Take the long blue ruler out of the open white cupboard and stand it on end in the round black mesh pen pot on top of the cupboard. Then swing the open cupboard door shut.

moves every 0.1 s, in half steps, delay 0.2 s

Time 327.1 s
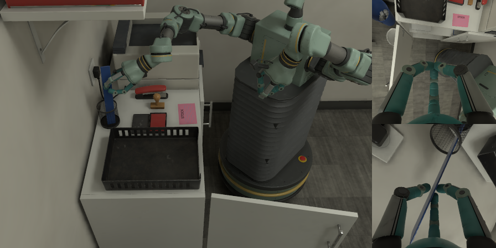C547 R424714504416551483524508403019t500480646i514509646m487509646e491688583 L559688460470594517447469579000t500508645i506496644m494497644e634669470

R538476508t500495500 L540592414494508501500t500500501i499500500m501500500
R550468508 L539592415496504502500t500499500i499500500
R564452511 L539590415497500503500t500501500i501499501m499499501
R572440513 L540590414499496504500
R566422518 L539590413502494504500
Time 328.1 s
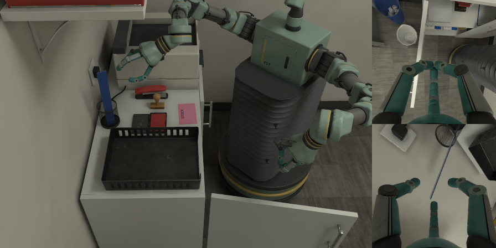C547 R442695508416551483524508403065t500459647i535521647m465520647e497673588 L575730420467593515450469581003t500510646i508495646m492495646e646694457

R512440517 L533600426505484504500
R507456514 L530604436505486504500
R505476509 L520602460503490503500
R502488507 L511594483
L504580501
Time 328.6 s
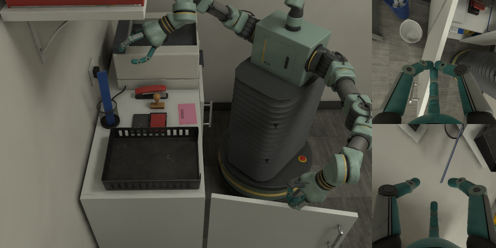C547 R446679511416551483525508403065t500459647i535521647m465520647e502665590 L583752402461591516442463573003t500510646i508495646m492495646e641707454

L504564508
L503548513
L501534514
L501520511
hold
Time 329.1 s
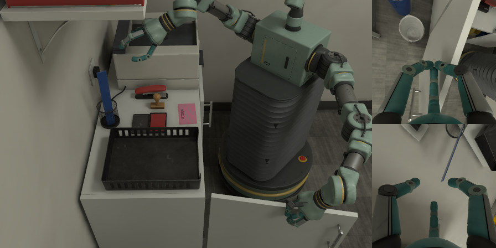C547 R446677512416551483524508403065t500459647i535521647m465520647e502664591 L584770400460590515441462571003t500510646i508495646m492495646e642717453

hold
hold
hold
R500498503
L501496506
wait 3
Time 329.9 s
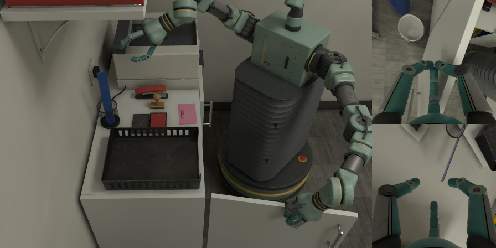C547 R446678512416551483524508403065t500459647i535521647m465520647e502665590 L584773401460590515441462571003t500510646i508495646m492495646e644718453

L499496510500502500500
L502496517500504500500
L504496524
L507496532499500502500
L508496543499502504500
L509496555498508506500t500501501
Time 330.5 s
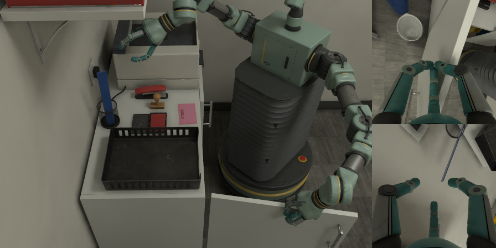C547 R446678512416551483524508403065t500459647i535521647m465520647e502665590 L585773403461590516442462572003t500509646i508495646m492495646e646718453

L509496567498516509500
L507498579498522512500
L504498592500524513500
L499498601498526514500t500501501
L493498606500528516500
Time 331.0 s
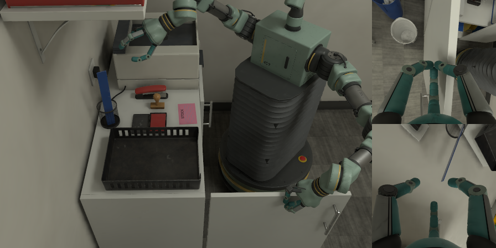C547 R446677512416551483524508403065t500459647i535521647m465520647e502664590 L586773416457588518452460578003t500509646i508495646m492495646e661720454

L486498608500528516500
L477498606500528516500
L471496603499528517500
L462496601499528517500
L457496599499528517500t500500499
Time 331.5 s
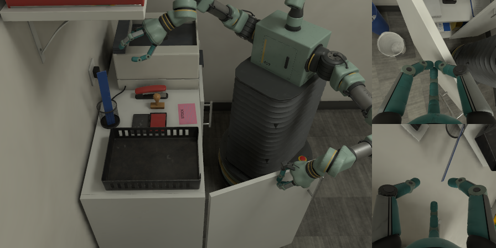C547 R446677512416551483524508403065t500459647i535521647m465520647e502665590 L583773439452583527473457586003t500510647i508495646m492495646e673723457

L448498597500528516500
L442498595500526516500t500501500
L433498590502526517500
L428498586500526518500e446512486
L423498579500526518500e433516486
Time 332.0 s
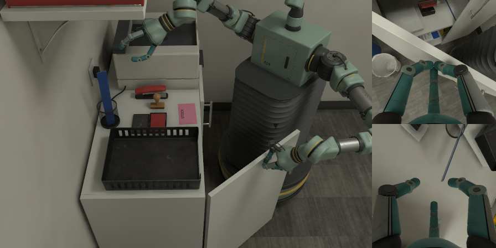C547 R446678512416551483524508403065t500459647i535521647m465520647e502665590 L573773460449577537497455589003t500509646i508495646m492495646e672726457

L421498572499524517500
L422496563500522516500
L425498552500522516500
L430498543500520516500
L432498537500518513500
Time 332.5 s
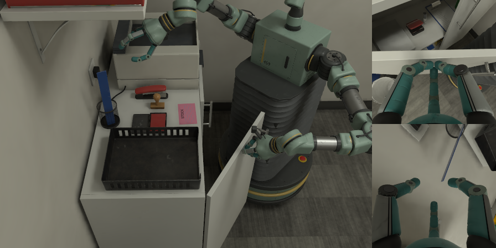C547 R446678512416551483524508403065t500459647i535521647m465520647e502664590 L556773477447571547520456588003t500510646i508495646m492495646e659730454

L435498532500516513500
L439498527501514511500
L442498522501514511500
L448496519499512510500
L452496514499512510500
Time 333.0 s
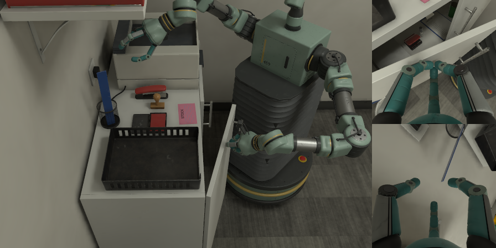C547 R446678512416551483524508403065t500459647i535521647m465520647e502664590 L541773484447565555536458584003t500510646i508495646m492495646e644734454

L456496513501510508500
L460498511499508507500
L465498510499508507500
L470498508501506506500
L474498507501506506500
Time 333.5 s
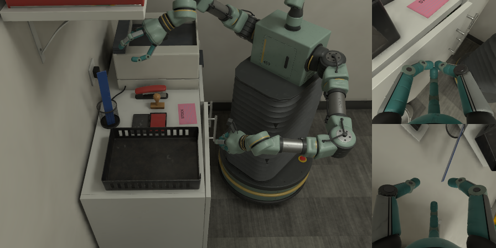C547 R446678512416551483524508403065t500459647i535521647m465520647e502664590 L530773487448562559545461580003t500510646i508495646m492495646e632737455

L478498505
L482498503499504504500
L485496503500504503500
L486496504500504503500
L489498501
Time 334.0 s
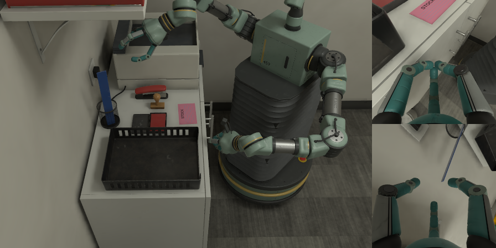C547 R446678512416551483524508403065t500459647i535521647m465520647e502664590 L525773488448560561550463578003t500510646i508495646m492495646e626738457

L490498502
L495498503i502499501
hold
Li504497502
hold
R500498503 Li505497503
L502498504t500504500i510494503m496498500
